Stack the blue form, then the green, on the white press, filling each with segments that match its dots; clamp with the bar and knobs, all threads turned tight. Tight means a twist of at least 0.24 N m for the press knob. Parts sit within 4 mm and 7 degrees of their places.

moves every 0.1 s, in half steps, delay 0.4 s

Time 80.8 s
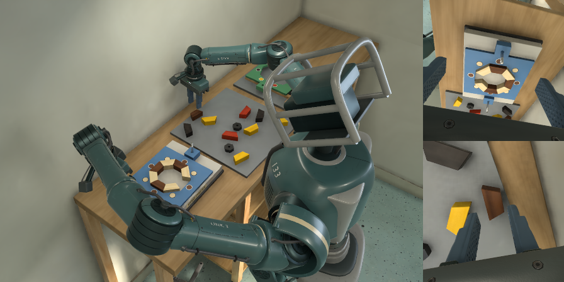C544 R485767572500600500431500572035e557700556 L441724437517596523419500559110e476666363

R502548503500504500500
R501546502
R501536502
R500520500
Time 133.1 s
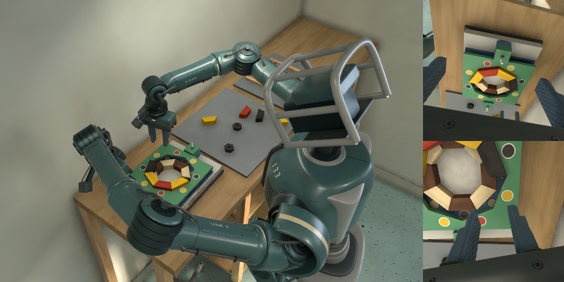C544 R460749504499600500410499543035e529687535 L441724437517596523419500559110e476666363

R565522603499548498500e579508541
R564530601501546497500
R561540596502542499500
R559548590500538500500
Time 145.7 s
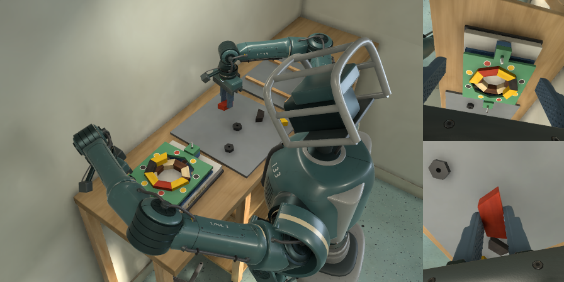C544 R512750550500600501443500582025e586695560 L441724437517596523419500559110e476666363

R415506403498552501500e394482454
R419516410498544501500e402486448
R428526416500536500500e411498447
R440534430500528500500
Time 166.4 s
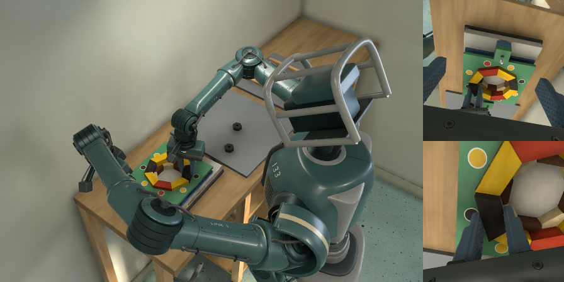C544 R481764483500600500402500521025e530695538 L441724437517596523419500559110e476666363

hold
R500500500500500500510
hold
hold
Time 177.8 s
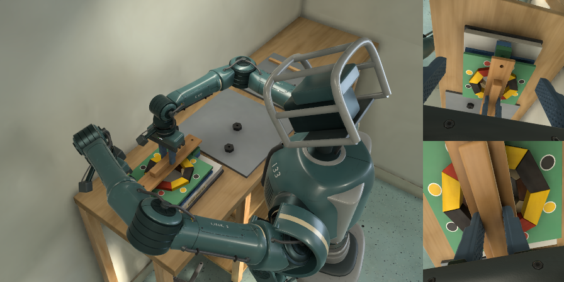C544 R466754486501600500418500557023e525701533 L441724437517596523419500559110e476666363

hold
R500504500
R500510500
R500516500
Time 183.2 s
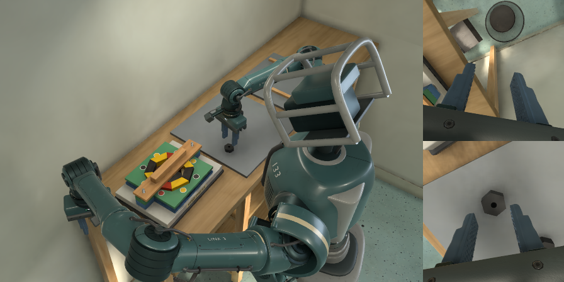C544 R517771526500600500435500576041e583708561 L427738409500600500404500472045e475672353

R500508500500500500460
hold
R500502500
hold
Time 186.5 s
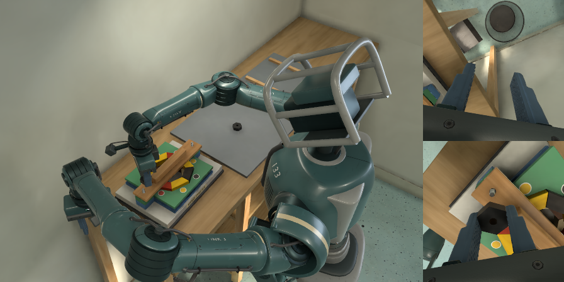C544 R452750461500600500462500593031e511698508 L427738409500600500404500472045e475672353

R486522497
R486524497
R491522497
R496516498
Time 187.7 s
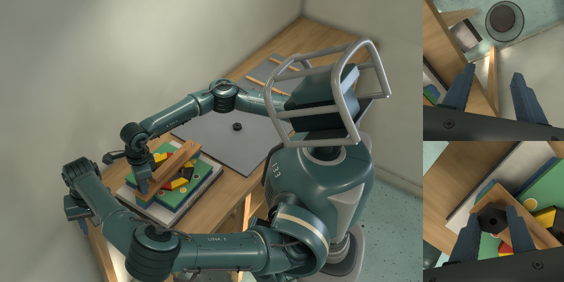C544 R449758460500600500462500593031e509702505 L427738409500600500404500472045e475672353

R500508500
hold
R498502501500500500513
hold
hold
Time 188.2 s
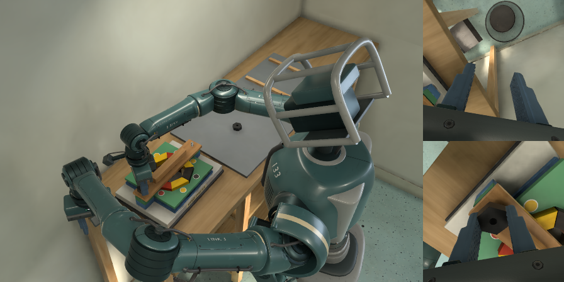C544 R449759460500600500462500593031e509703505 L427738409500600500404500472045e475672353

hold
R502498499
R502488499
R501474502500500500497
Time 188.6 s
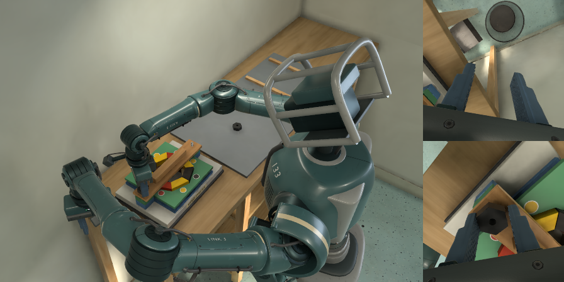C544 R449760461500600500462500593041e509703505 L427738409500600500404500472045e475672353

R503456505500498500500
R511444512500496500500
R523452530500488500500
R541474552500478500500
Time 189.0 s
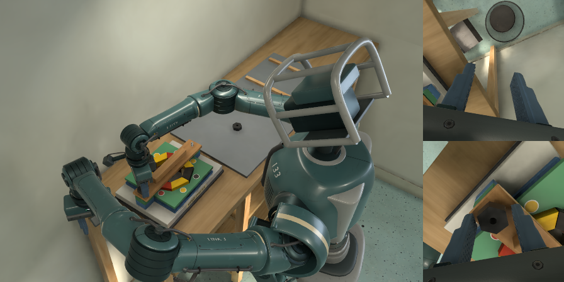C544 R449759460500600500462500592044e509703505 L427738409500600500404500472045e475672353

R557492573500470500500
R569502586500464500500
R576506593499460498500
R579506594499458498500
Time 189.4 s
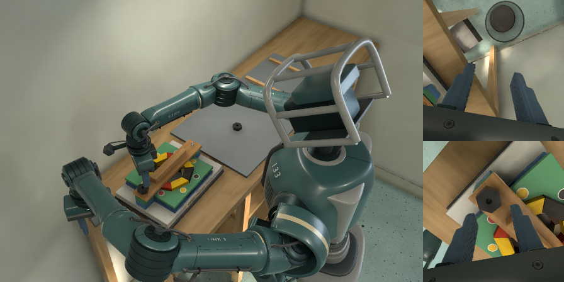C544 R451749464500600500458500591041e511698509 L427738409500600500404500472045e475672353

R581506597500456500500
R579504598502456499500
R579504598502456499500e593502572
R578504597501456497500e601502567
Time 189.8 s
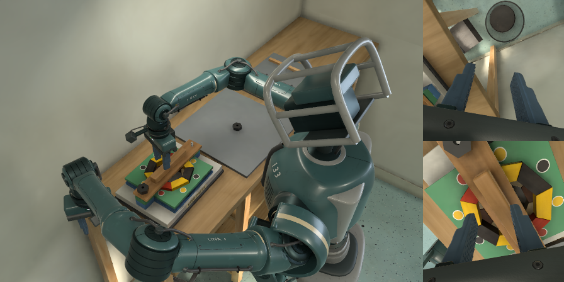C544 R465748480499600500437500578041e522698529 L427738409500600500404500472045e475672353

R578506597499456498500e603504555
R578512597500456500500
R577518595500458500500
R576524593502460499500
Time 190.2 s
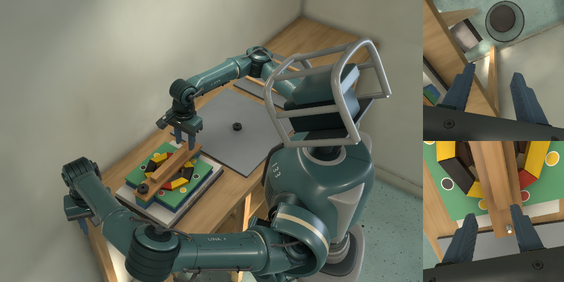C544 R482749501499600500416499554041e541699547 L427738409500600500404500472045e475672353

R576532593502460499500
R575538592502462499500
R573544589500466500500
R569550586500468500500
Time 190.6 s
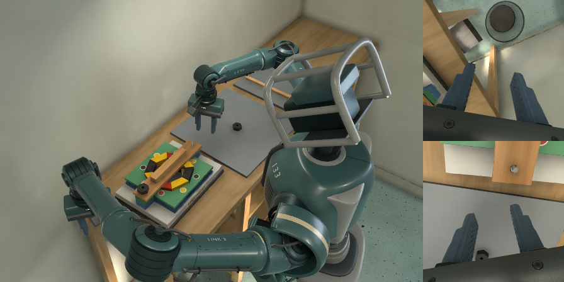C544 R498751521499600499403499525041e564701558 L427738409500600500404500472045e475673353

R558546574500474500500
R547538558502478499500
R533528541502484499500
R520518525
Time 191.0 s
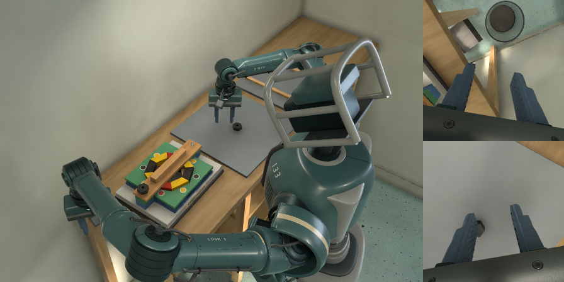C544 R514759541500600500400500498041e587705561 L427738409500600500404500472045e475673353

R510508510500496500500
hold
R500498500
hold
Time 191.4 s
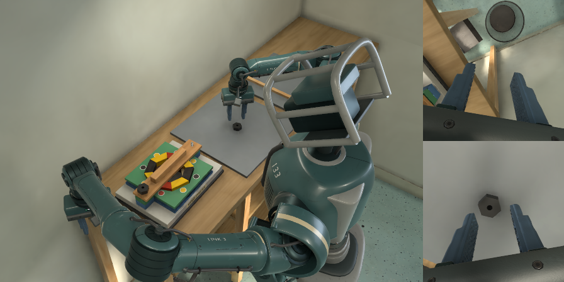C544 R524768554500600500402500481041e599707559 L427738409500600500404500472045e475673353

R498502501
R499514498
R500526500
R500540500
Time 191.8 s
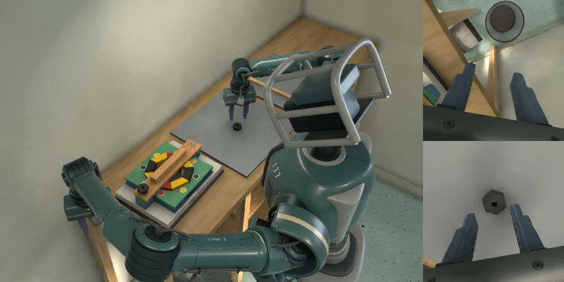C544 R526769555500600500402500479041e600707559 L427738409500600500404500472045e475673353

R498548501
R500546500
R499536503
R500522500
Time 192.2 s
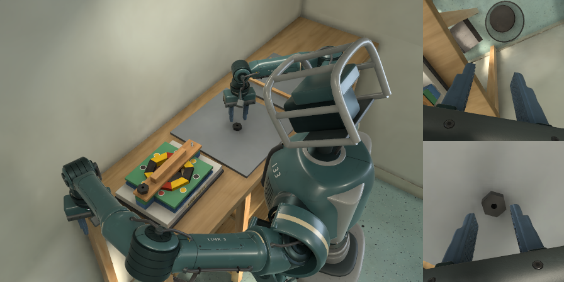C544 R526771555500600500402500479041e600707559 L427738409500600500404500472045e475673353

R500510500500500500460
hold
R500500500
hold
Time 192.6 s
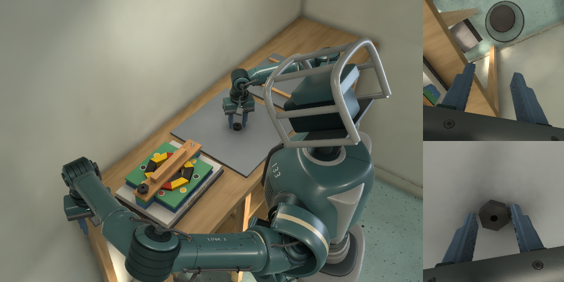C544 R526780555500600500402500479041e598708559 L427738409500600500404500472045e475673353

hold
hold
R500488500 L505502511500502500500
R500472500 L511506524500504500500
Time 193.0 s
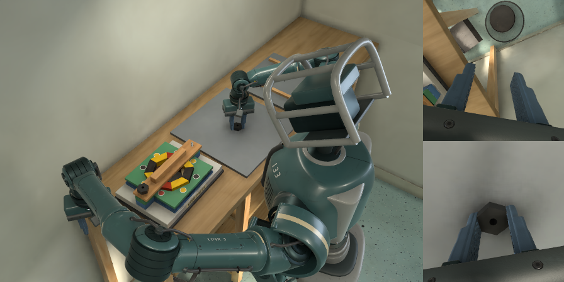C544 R526782555500600500402500479031e598709560 L427738409500600500404500472045e475673353

R499448498500498500500 L520510544500510500500
R494426495500494500500 L527514564500516500500
R480408482500480500500e488484503 L537520586500522500500
R466400468500466500500e466480506 L544524603500526500500
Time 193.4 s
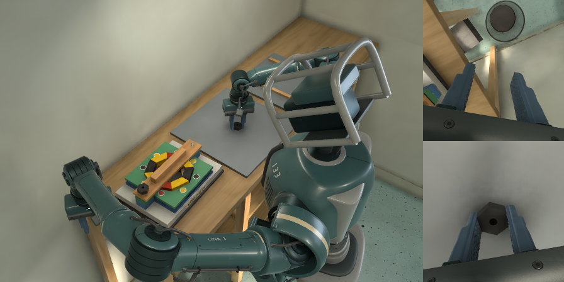C544 R526780555500600500402500479031e598709560 L427738411500600500404500473045e475672353

R450408452500450500500 L547524608500528500500
R439416440500438500500 L547524611500528500500
R433434434500430500500 L545520605502526499500
R429450432500428500500e408478497 L541518596502524499500
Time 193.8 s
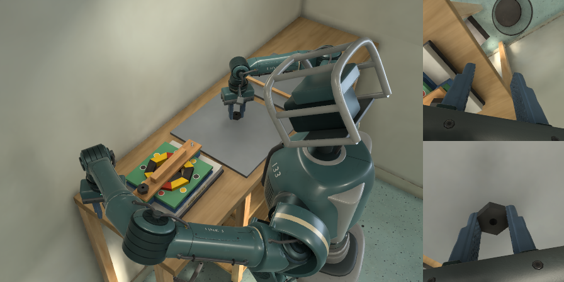C544 R523763553500600500405500470031e598706560 L434742426500600500401500486045e473672362

R428466430500424500500e408478493 L534512578500518500500
R429478432500424500500e408482485 L525506558500512500500
R430492429498424501500e409490480 L514506534
R428502430498426501500e410494474 L506512515
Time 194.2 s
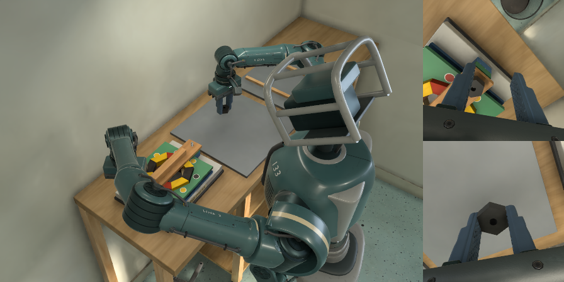C544 R510747540500600500428500430031e584703561 L443746449500600500400500506045e470673379

R433510434498432501500 L499508503
R439518440501440502500
R449522450501456502500
R460524462500470500500
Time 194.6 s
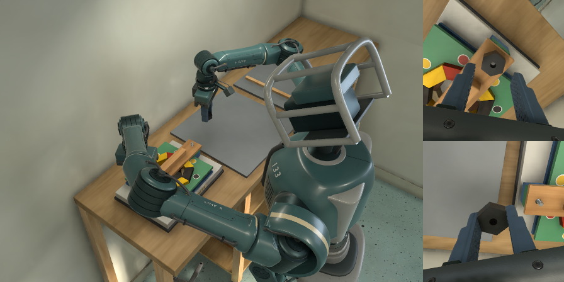C544 R495743525500600500476500403031e564699558 L448748460500600499401500513045e471676390

R475524478498482501500
R489520491
R498512497500498500500
hold
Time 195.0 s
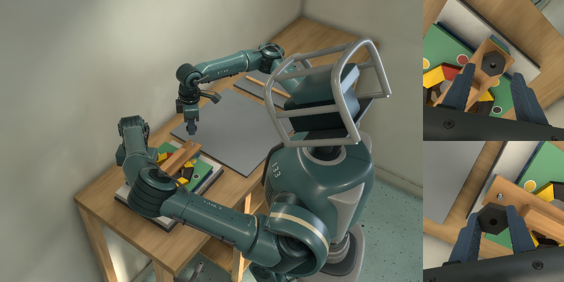C544 R483747513501600500515500401031e548700552 L448749460500600500401500513045e471676391

hold
hold
R507504500 L500510500
R513512501 L500522500
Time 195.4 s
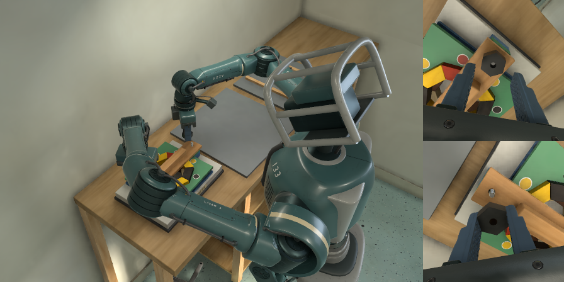C544 R480751511500600500520500402031e544702550 L448749460500600500401500513045e471676391

R517522503 L502536499500498500500
R517524503 L501540502
R513522501 L501538502500498500500
R504516499 L500530500500498500500
R500512500
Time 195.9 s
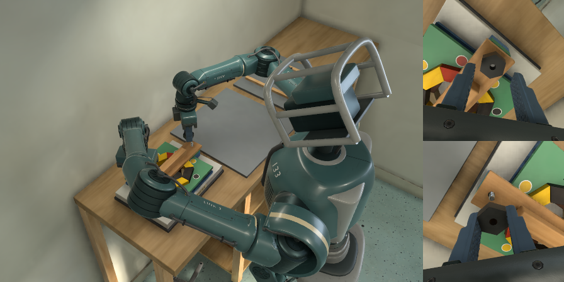C544 R482752511500600500520500402031e545702550 L448751460500600500401500513045e471677391

R500510500 L500504500
R500506500
L502500499500500500460
L502500499500500500460
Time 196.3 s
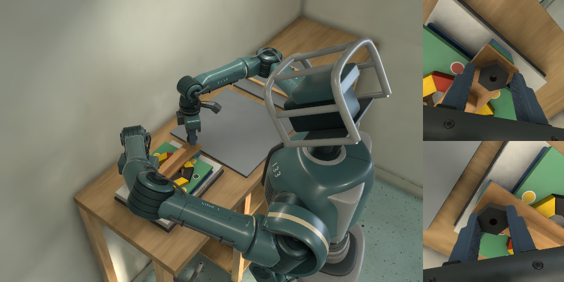C544 R484756512501600500520500402031e547704552 L448759460500600500401500512045e469680392

L500500500500500500460
L500500500500500500464
hold
hold
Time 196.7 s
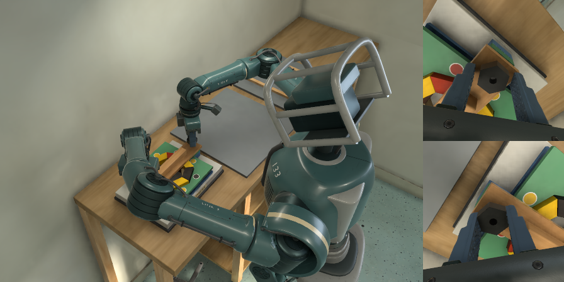C544 R484758512501600500520500402031e547705552 L448760460500600500401500511045e469681392

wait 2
R500504500
R500508500
R500510500 L498502501
R500510500501504502500 L500502500500504500500
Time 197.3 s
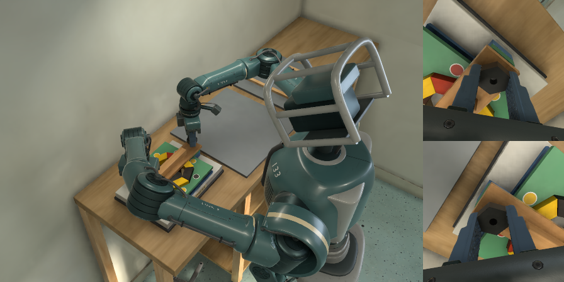C544 R484758512501600500520500402031e547705552 L448760460500600500401500511031e469681392

R500506500500524500500 L500502500500524500500
R500502500500548500500 L500502500500548500500
R500500500500578500500 L498502501500578500500
R500500500500602500500e501496502 L498502501502602499500
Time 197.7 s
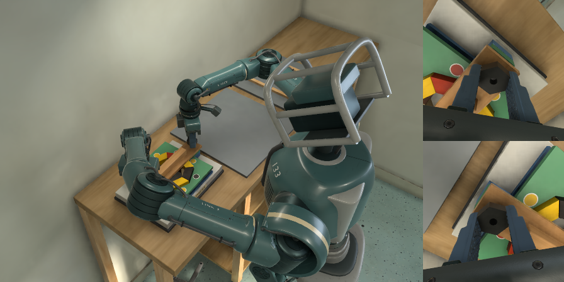C544 R484759512500600500520500402031e547705552 L448760460500600500401500512031e469681392

R500500500499612498500 L498502501502614499500e495512493
R500500500499616498500 L498502501502618499500
R500500500500618500500 L498502501502618499500
R500502500500618500500 L498502501502618499500
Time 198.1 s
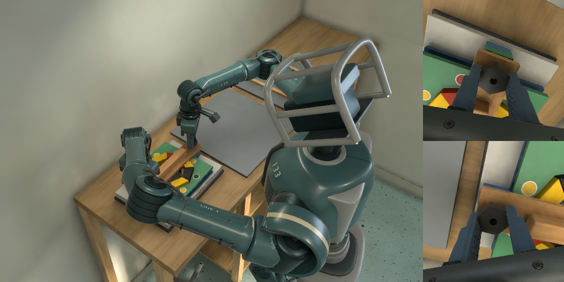C544 R484760512500600501477500403031e547706552 L448760460500600500414500552031e469682391

R500502500500616500500 L498502501502616499500
R500500500499614498500 L498502501502614499500
R499500498500616500500e501496502 L498502501502616499500
R499498498500616500500 L499502503501618497500
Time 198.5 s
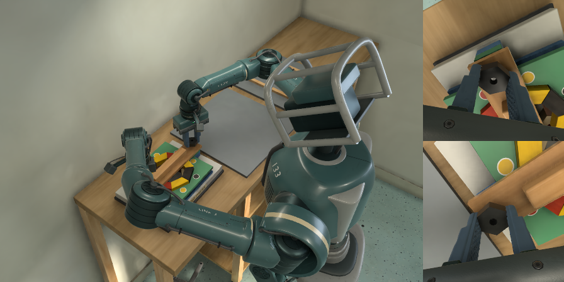C544 R484760512500600501412500453031e547705552 L448760459500600500482500598031e468685390

R499498498499616498500 L499502503501618497500
R499498498499618498500 L499502503501618497500e498508501
R499498498499616498500 L499502503501616497500
R499498498499618498500 L499502503499618498500
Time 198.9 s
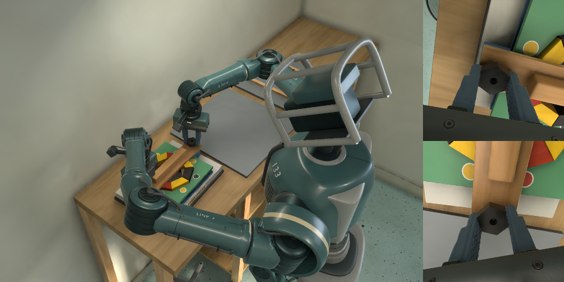C544 R484760512500600500406500534031e548706552 L448760459499600500561501579031e467689388

R497498499499616498500 L499502503499616498500
R497498499499616498500e497494499 L499502503499616498500
R497498499499618498500 L499502503499616498500
R497498499497618499500 L499502503499618498500
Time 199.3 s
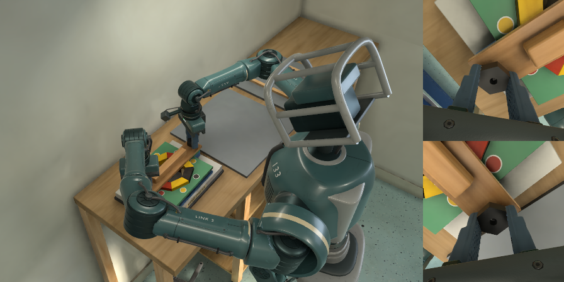C544 R484760512500600501463499593031e548706552 L448760459499600500600501506031e466691388

R497498499497616499500 L499502503499616498500
R498498501497616499500 L499502503500616500500
R498498501497618499500 L499502503500618500500e499504503
R498498501497616499500 L499502503500616500500
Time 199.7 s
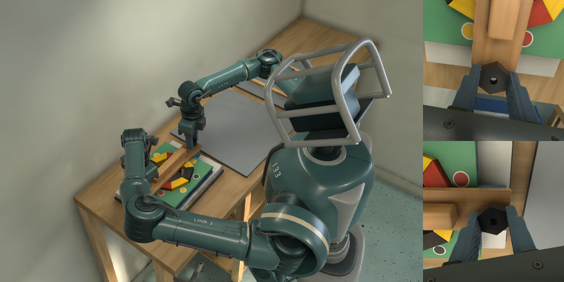C544 R484760512500600501545499589031e548705552 L448760459500600500571501429031e465694387

R498498501497618499500 L499502503500616500500
R498498501497614499500e501496502 L499502503500612500500
R499498503497594499500 L499502503500594500500
R499498503498568501500 L499500503500570500500
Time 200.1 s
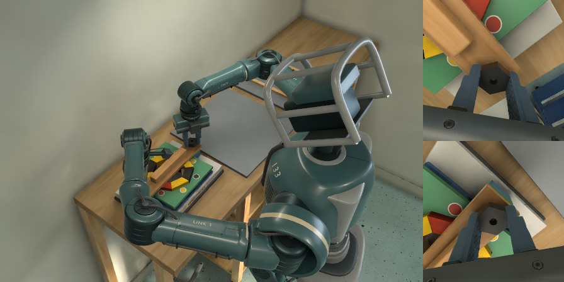C544 R484760511500600501597500525031e547706552 L448760459500600500494500400031e465696387

R501498502498538501500 L499500503500538500500
L499500503500514500500
hold
hold
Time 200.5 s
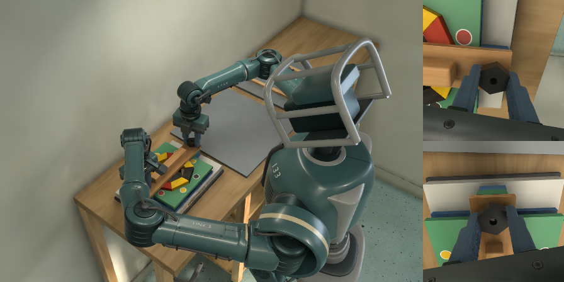C544 R484760511500600501589500454031e547706552 L448760459500600500429500430031e465697387

R500500500500500500500
hold
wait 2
R501500502500500500513 L499500503500498500513
hold
